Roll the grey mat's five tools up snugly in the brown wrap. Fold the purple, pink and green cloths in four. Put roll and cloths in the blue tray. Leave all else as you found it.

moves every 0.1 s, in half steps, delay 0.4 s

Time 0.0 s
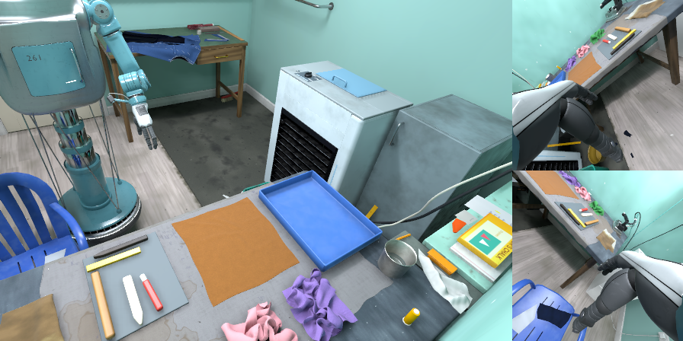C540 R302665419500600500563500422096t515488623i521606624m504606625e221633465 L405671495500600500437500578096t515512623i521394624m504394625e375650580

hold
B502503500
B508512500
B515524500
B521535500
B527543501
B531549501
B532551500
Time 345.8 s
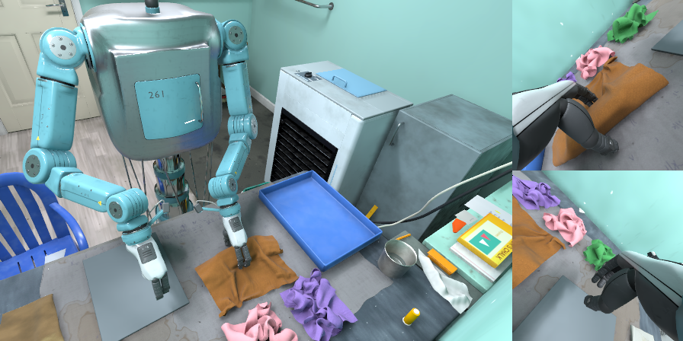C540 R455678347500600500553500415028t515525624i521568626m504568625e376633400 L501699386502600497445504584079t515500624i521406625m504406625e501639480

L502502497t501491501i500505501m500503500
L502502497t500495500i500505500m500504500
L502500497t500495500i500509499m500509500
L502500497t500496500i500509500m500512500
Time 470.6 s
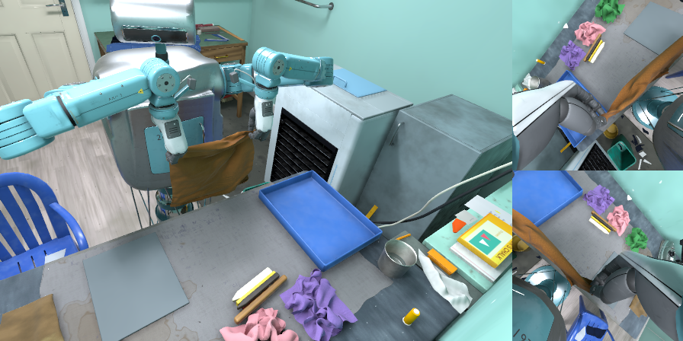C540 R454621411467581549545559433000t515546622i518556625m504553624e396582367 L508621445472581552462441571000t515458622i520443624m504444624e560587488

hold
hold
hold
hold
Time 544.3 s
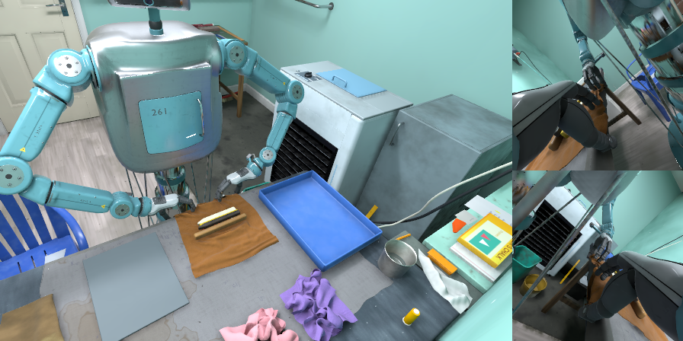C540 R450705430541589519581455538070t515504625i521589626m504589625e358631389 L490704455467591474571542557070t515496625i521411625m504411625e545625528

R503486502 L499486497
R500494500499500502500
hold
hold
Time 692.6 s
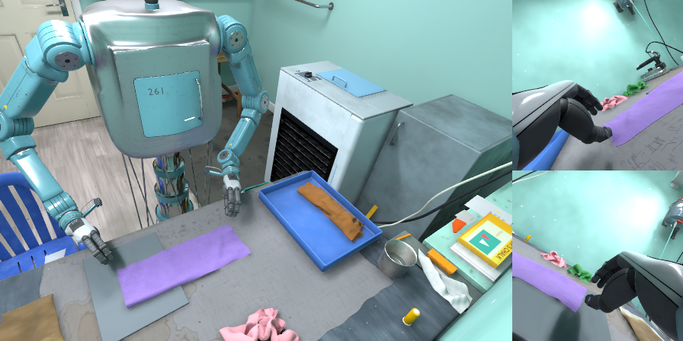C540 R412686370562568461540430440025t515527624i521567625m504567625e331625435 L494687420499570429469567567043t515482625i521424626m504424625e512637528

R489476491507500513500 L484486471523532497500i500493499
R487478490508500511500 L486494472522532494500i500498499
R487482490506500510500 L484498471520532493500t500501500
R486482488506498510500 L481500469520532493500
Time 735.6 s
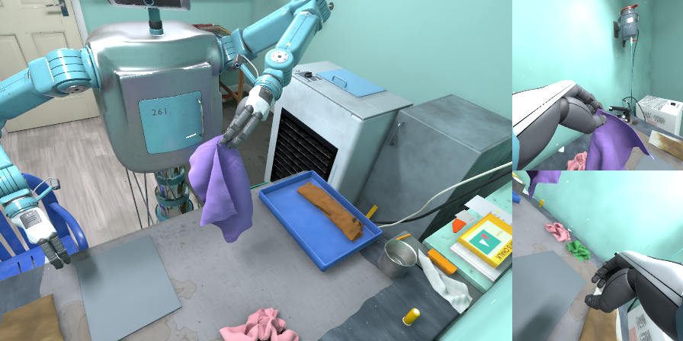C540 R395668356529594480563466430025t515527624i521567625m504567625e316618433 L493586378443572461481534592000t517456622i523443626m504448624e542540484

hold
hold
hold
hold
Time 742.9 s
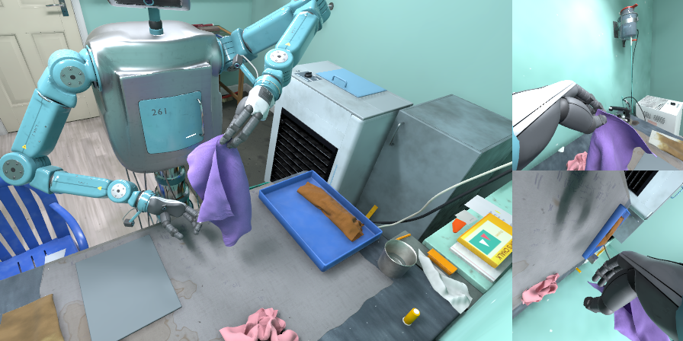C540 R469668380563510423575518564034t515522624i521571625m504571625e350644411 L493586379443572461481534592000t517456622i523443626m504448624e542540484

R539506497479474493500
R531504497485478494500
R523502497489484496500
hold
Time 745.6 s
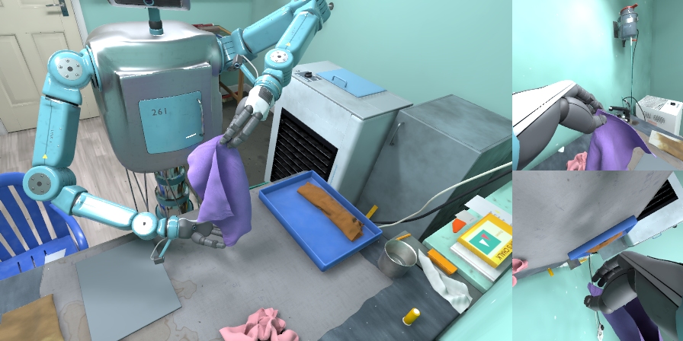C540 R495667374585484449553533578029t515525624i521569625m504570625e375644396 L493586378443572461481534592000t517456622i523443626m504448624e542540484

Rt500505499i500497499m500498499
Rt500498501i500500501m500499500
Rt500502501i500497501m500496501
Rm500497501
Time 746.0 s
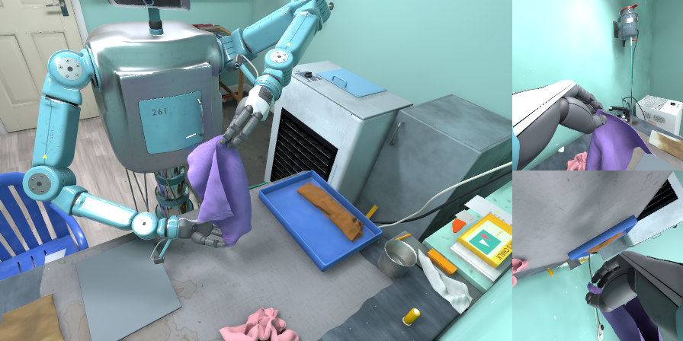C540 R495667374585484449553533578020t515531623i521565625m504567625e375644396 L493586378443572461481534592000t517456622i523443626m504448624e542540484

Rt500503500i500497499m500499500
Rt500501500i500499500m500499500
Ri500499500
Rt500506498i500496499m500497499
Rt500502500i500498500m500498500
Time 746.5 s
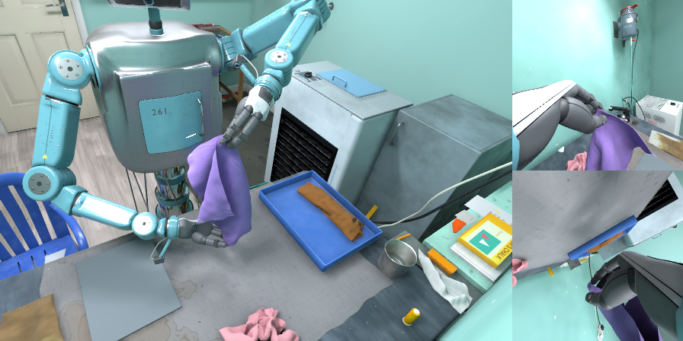C540 R495667374585484449553533578016t515532625i521563625m504564625e375644396 L493586378443572461481534592000t517456622i523443626m504448624e542540484

Rt500504499i500497499m500499499
Rt501510497i499493498m500497499
Rt500501500i500499500m500499500
Rt500503499i500498500m500498500
Rt499495502i500502501m500500501
Rt499499502i500498501m500496501
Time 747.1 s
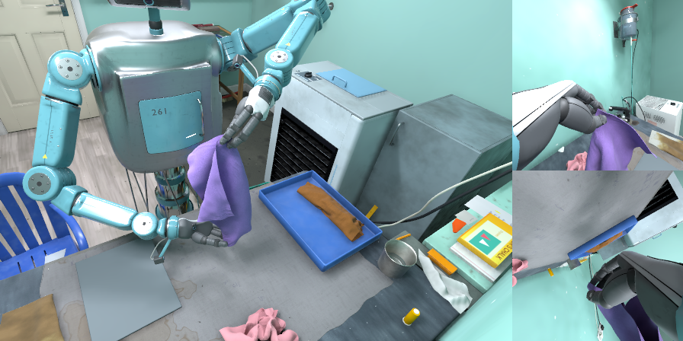C540 R495667374585484449553533578010t515535624i521560625m504561625e375644396 L493586378443572461481534592000t517456622i523443626m504448624e542540484

Rt500500502i500498501
Rt500504500i500496500m500495500
Rt500506500i500495500m500494500
Rt500504499i500498499m500499499
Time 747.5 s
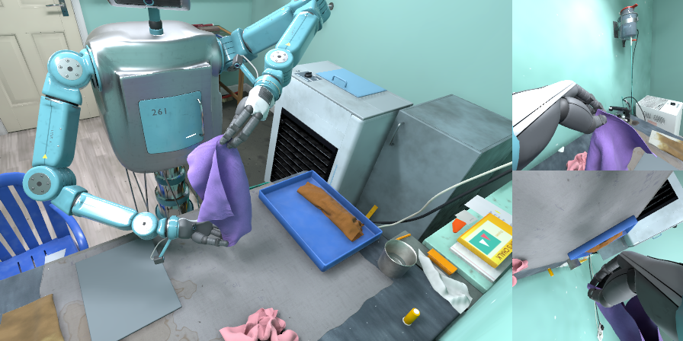C540 R495667374585484449553533578005t515538623i521557625m504560625e375644396 L493586378443572461481534592000t517456622i523443626m504448624e542540484

Rt501513496i499492497m500496498
Rt502522491i499486494m501494497
Rt503524490i499483493m501492497
hold
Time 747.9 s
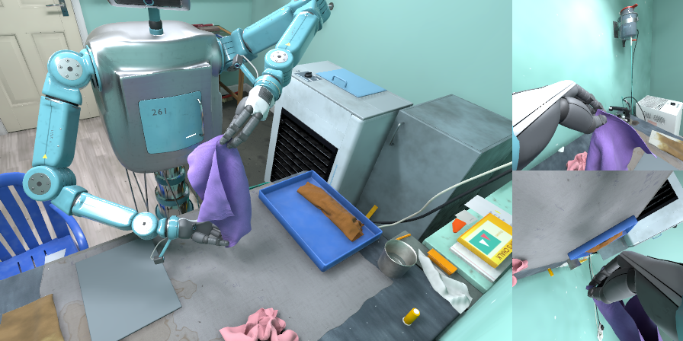C540 R495667374585484449553533578000t515540625i521554626m504553626e375644396 L493586378443572461481534592000t517456622i523443626m504448624e542540484

hold
hold
Rt502522490
hold
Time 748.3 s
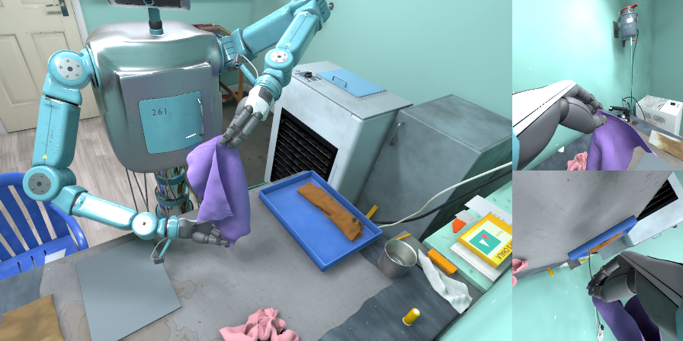C540 R495667374585484449553533578000t515543624i523552625m504552625e375644396 L493586378443572461481534592000t517456622i523443626m504448624e542540484

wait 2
R497498498506500497500 L505500503502500501500
R491496495516502493500 L512500507503500502500
R486492492525502491500i495489495 L519500511503498502500
R483488490530502492500 L523502515503498502500
R482484487534504492500i496488494 L525504516505498503500
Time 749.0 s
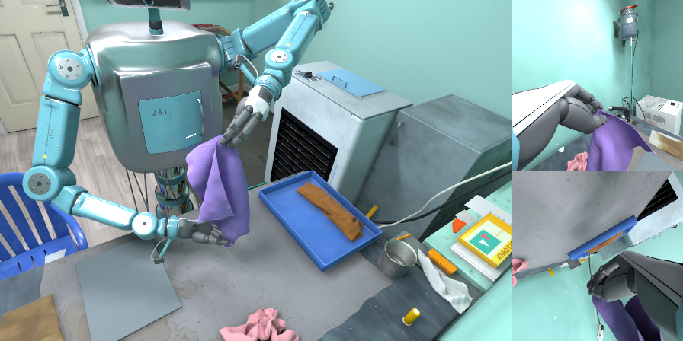C540 R495667374585484449553532578000t515544624i525549624m504553625e375644396 L493586379443572461481534592000t517456622i523443626m504448624e542540484

R481482489536504493500i498486494 L526506515505498503500
R481480489537504496500 L526508515504498505500
R481476489536504497500i497487494 L525510516504498505500
R484474488536502497500 L525510516505496503500
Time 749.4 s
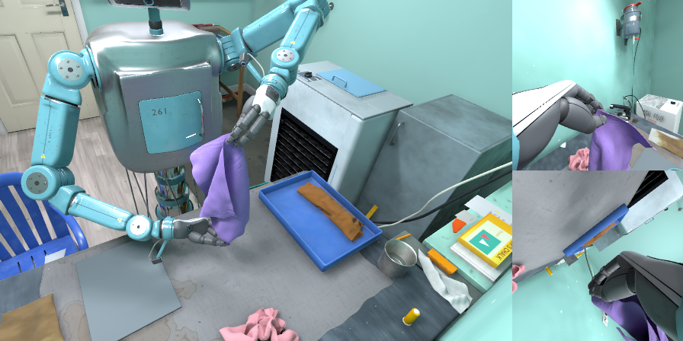C540 R492666373583488446555517582000t514544624i522550625m504553625e373644398 L497586381442572462480532593000t517456622i523443626m504448624e542539486

R482472487538502498500i495490495 L524510514
R481470489537502500500t503522490 L523510513503498502500
R481468489537500500500 L523512513504498505500
R482466487536498502500i496488494 L522512514504498505500
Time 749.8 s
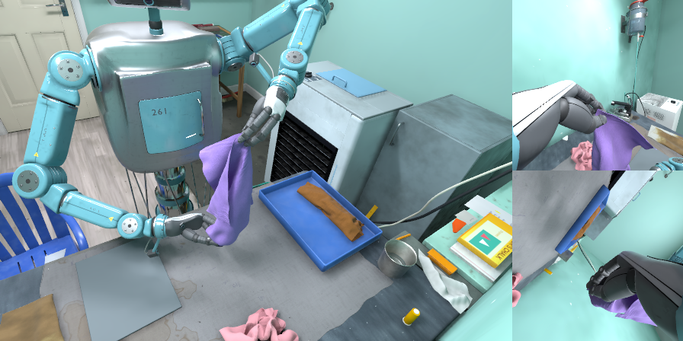C540 R488661370581502442558490581000t515544624i525548624m504553626e368643397 L503588385440572464477528593000t517456622i523443626m504448624e543538490

R484466488537498503500 L522514514505496503500e508508514
R485464487537496503500 L523514513505496503500e511510513
R485464487537496503500 L523516513504498505500e510510510
R483460486536496502500 L521516512504498505500e512512511
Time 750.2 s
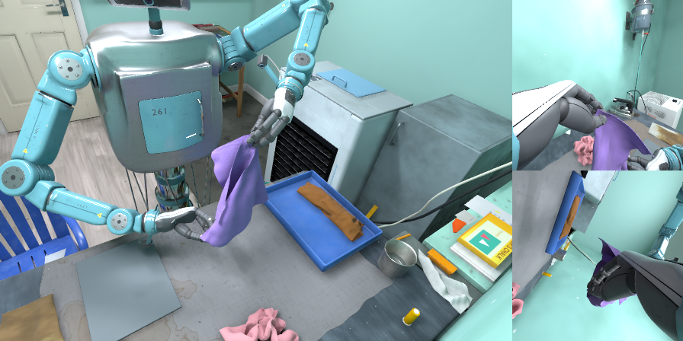C540 R484655367581518444559468575000t515544624i523549625m504553626e364638393 L508590387439571465475525594000t517456622i523443626m504448624e543538493

R484460488537496503500 L520518514504496505500
R483456490537500503500 L520518514503496504500
R483454490536502502500 L520520514503496504500e514520515
R484452491536504502500 L517522514503498502500e515522513
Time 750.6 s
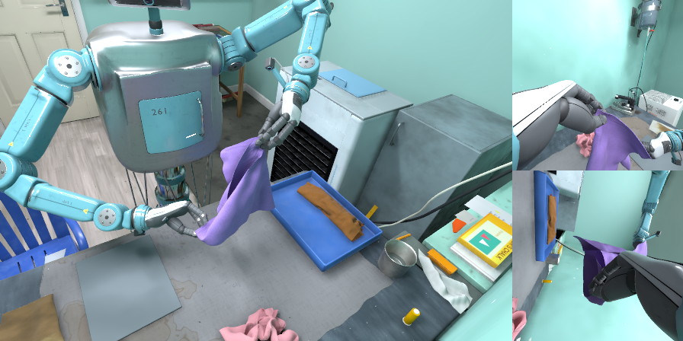C540 R480648365581534453558450565000t513545624i520550625m504553626e359629387 L512593390438570466472521594000t517456622i523443626m504448624e545540495

R484450491537504500500 L515522513505498503500e515522513
R484448491538504498500 L516524512504496505500e514520512
R484446491536506497500 L518528513503496504500
R484442491537506496500 L517530514503496504500
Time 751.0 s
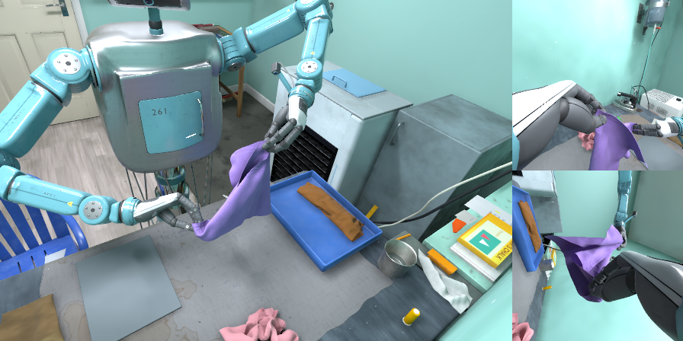C540 R476639363581546464559436549000t513545624i520550625m504553626e355620382 L516597393437570466469518593000t517456622i523443626m504448624e548543498

R485438494535504495500 L514530512504496505500t501483492
R485432494535502495500 L513534510504496505500
R487430495537502496500 L509538508503496506500
R494426499538500498500 L504540505503496506500
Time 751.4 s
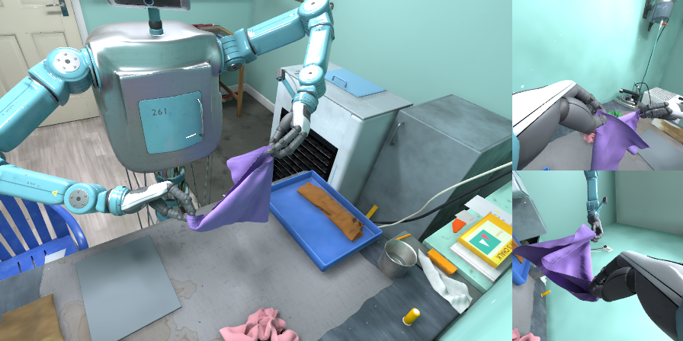C540 R473629362580554474560425528000t513545624i520550625m504553626e351612380 L520603396436569466466515593000t517456622i523443626m504448624e551548501

R499424502536498502500 L500542500503496506500
R503426502536496506500 L493542496503496506500
R507432504536496509500 L490540494502496508500
R510436506535498511500 L487536490503498506500
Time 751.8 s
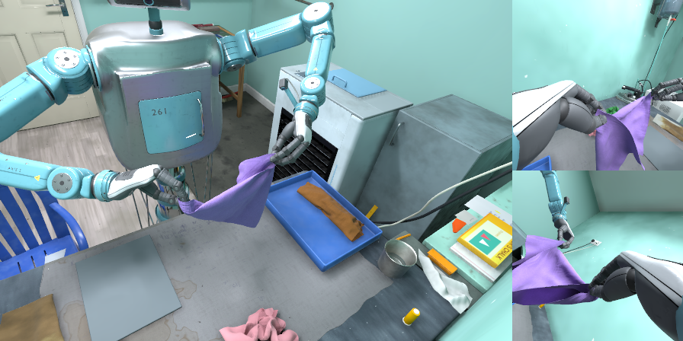C540 R470614362582557488557418505000t513545624i520551625m504553626e348604379 L522610398434567466463510592000t517456622i523443626m504448624e554553502

R514440508534498512500 L484534488502498505500
R514446508536500513500 L480530486502498505500
R514450508536500513500 L479528488502496505500
R516456509534502512500 L479526488502496505500
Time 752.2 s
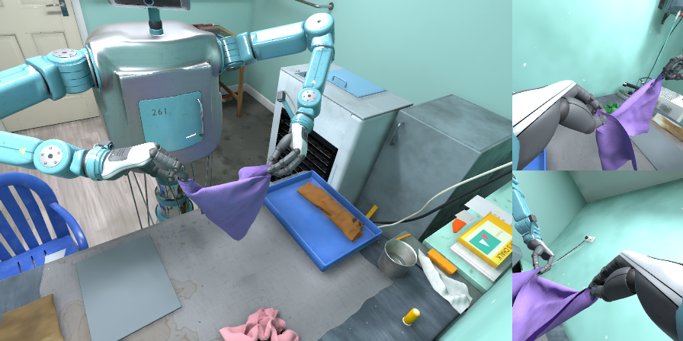C540 R471600363579561505561422485000t513545624i520551625m504553626e348587376 L520619397431564466460506591000t517456622i523443626m504448624e557560500

R516458509534504512500 L477526487500498504500
R516462509534504512500 L478524486500498504500
R517464510535504511500 L477522485500498504500
R517468510535506511500 L477522485500498504500
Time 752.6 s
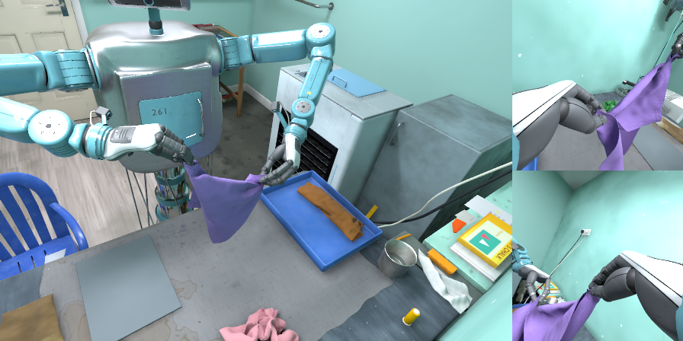C540 R474589366573565522568435467000t513545624i520551625m504554626e353567376 L516625394430562465458503591000t517456622i523443626m504448624e558566496

R517472510535506511500 L477522485501500503500e501532482
R517474510534508510500e528456520 L477518487501500503500
R516476509530508508500e521470516 L479516488501498503500
R512482507525506505500e515478513 L483514490501498503500
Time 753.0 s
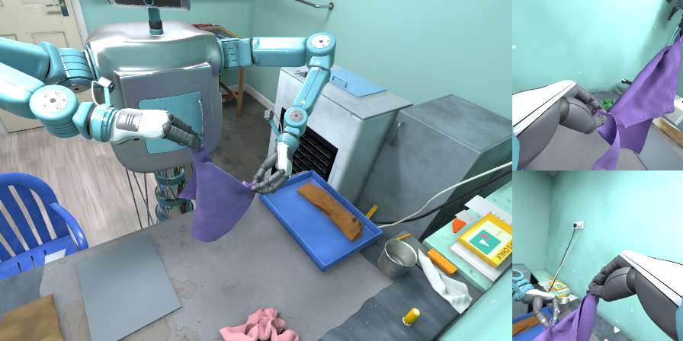C540 R477582368569563535571449452000t513545624i520551625m504554626e359549380 L512629392428560465457502590000t517456622i523443626m504448624e559572492

R509488505519504504500e513484510 L487508490
R505494503 L493504496499500502500
hold
hold
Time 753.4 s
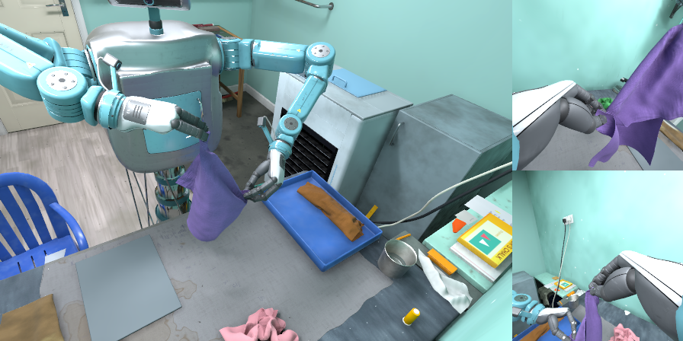C540 R480576370567558546571467438000t513545624i520551625m504554626e366539385 L507633389427558465457501590000t517456622i523443626m504448624e558578488

L500500500
hold
Lt500485493i497515493m500504497
R500500500502500501500 Lt499497498i498506497m500496500
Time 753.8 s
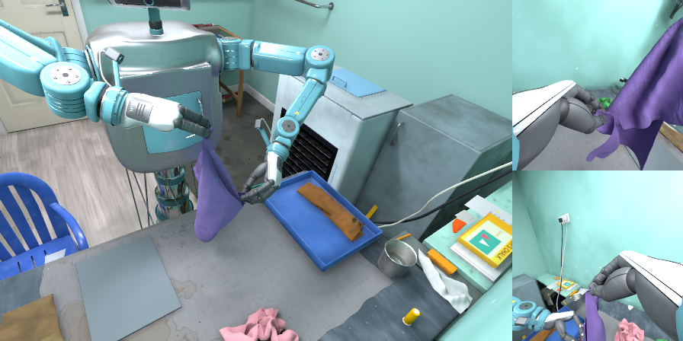C540 R482574371567555550571474434000t513545624i520551625m504554626e367537386 L505634388427558464456500590000t517456622i523443626m504448624e558580487

Lt499513501i499492499m500486501
Lt499522502i500486500m500483501
Lt499522502i500485500m500486501
Lt499512501i500492500
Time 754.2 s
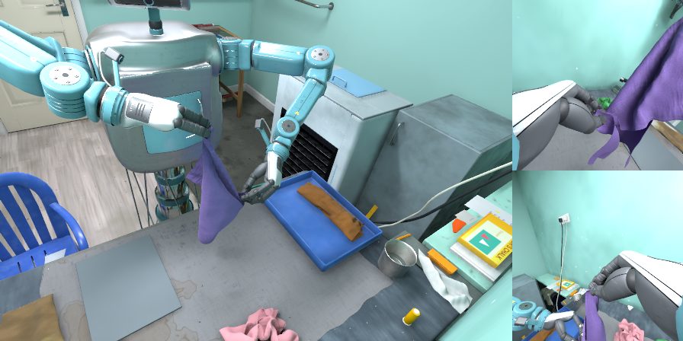C540 R482574371567555550571474434000t513545624i520551625m504554626e367537386 L505635388426558464456500590000t516456622i521443626m504448624e558580487

hold
hold
hold
hold
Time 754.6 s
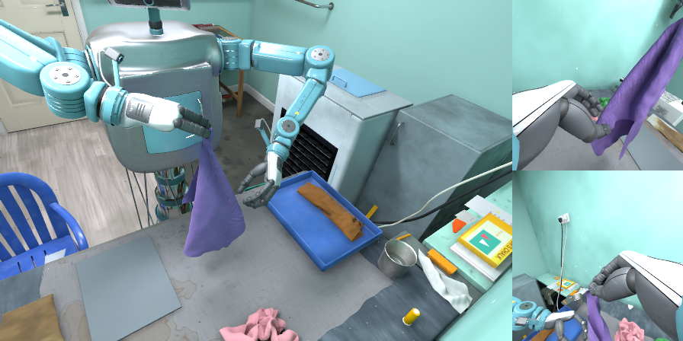C540 R482574371567555550571475434000t513545624i520551625m504554626e368537386 L505635388427558464456500590031t515476624i521430625m504430625e558580487

L502500501
hold
hold
hold
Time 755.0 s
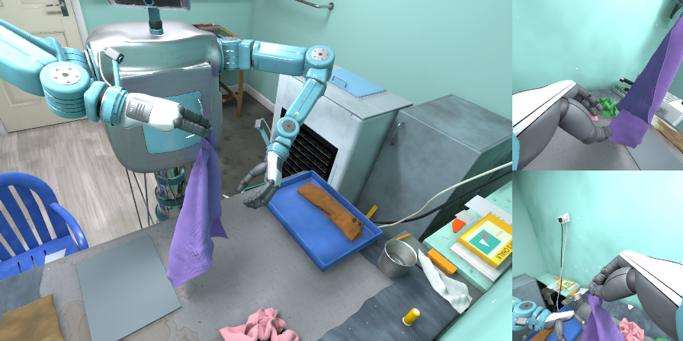C540 R482574371567555550571474434000t513545624i520551625m504554626e368537386 L505635388427558464456500590034t515478624i521429625m504429625e558580487

hold
L515500511499500502500
L528500523
L538502531500500504500
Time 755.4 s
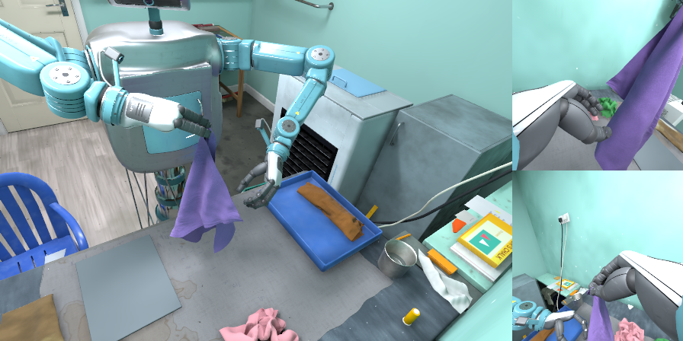C540 R482574371567555550571474434000t513545624i520551625m504554626e368537386 L506635388427558464456500590034t515478624i521429625m504429625e558580487

L537504532499500506500
L533520535496500507500
L529538535495500509500
L522556531496500507500
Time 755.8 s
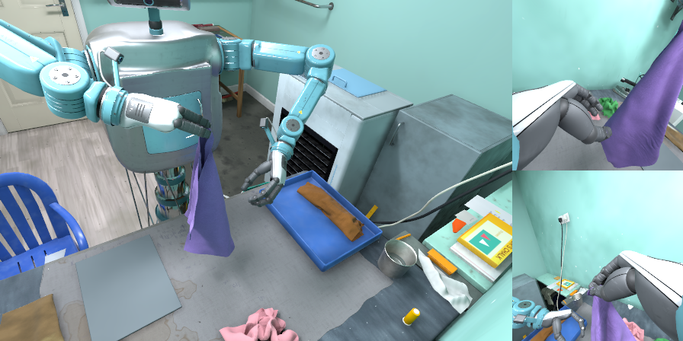C540 R482574371567555550571474434000t513545624i520551625m504554626e368537386 L509634391426557464456500590034t515478624i521429625m504429625e559580490

L514564524497500505500
L506568517497500505500
L503568515497500505500
L500560512
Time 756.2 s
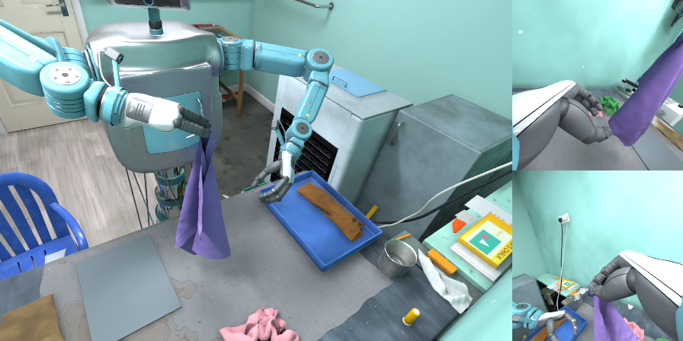C540 R482574371567555550571474434000t513545624i520551625m504554626e368537386 L516640398423551462456500590034t515478624i521429625m504429625e561586500

L499546506499500502500
L498524503499500502500
L499508502
hold
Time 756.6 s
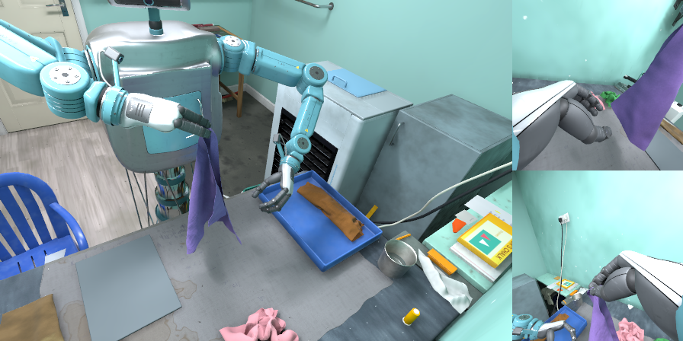C540 R482574371567555550571474434000t513545624i520551625m504554626e368537386 L517652401421548462457500590034t515478624i521429625m504429625e559601505

hold
hold
hold
hold
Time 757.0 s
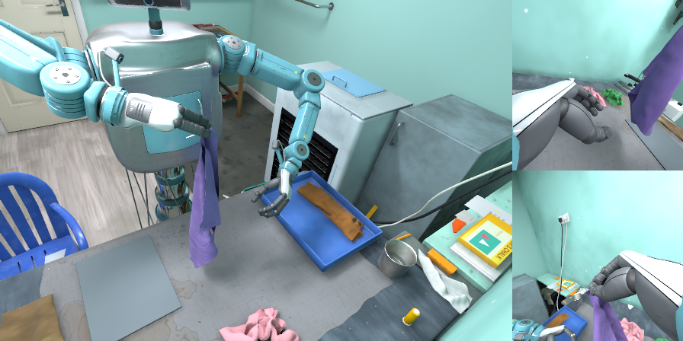C540 R482574371567555550571474434000t513545624i520551625m504554626e368537386 L517658402421547462456500590034t515478624i521429625m504429625e558606506

hold
hold
hold
hold
